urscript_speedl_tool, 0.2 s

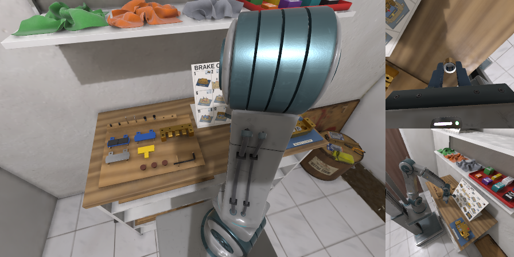R 181 509 435, 0 100 -1, 85 0 -53, 24. Base. Head -15 49. Camera 611, 0 75 66, 100 0 0

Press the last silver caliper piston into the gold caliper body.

speedl(in_tool([0.173, 0.166, -0.011, -0.01, 0.00, 0.63]), a=5)
rq_move(252)
set_base([0.000, 0.000, 0.00])
set_head([0.00, 0.00])
